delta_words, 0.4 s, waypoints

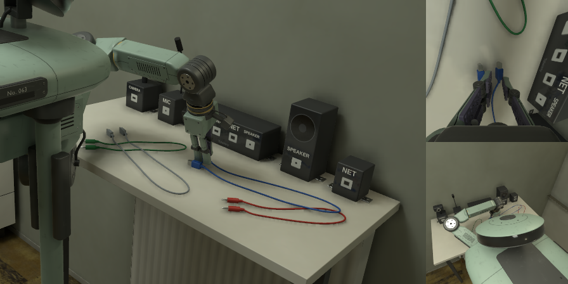R 40 555 1271, 17 93 32, 44 -37 82, 20. Base. Camera 592, 4 38 92, 99 -11 0

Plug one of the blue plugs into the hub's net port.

R down 9 away 1 tipaway 1 B500500500
